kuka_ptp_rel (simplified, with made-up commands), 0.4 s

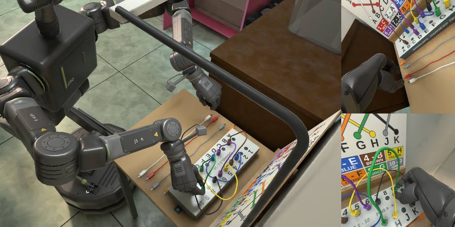R joints 113 28 -116 91 53 -78 151, 668 -189 87, 49 18 -85, 36 -93 0, 1, tips 15 36 124, 16 58 126, 6 45 63, -10 43 56, -22 41 51. L joints 111 35 -102 103 58 -70 57, 584 126 102, 7 21 -97, -96 27 -1, 8, tips 15 -30 124, 16 -63 125, 6 -43 74, -10 -40 66, -21 -39 60. Torso joints 177. Base. Camera 714 -543 900, -24 57 -79, 92 39 0

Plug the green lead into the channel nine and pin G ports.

R: GRIP(0.0)
L: PTP_REL {A1 0.06, A2 0.67, A3 -0.41, A4 0.40, A5 -0.28, A6 -0.11, A7 -1.66}
L: GRIP(8.7)
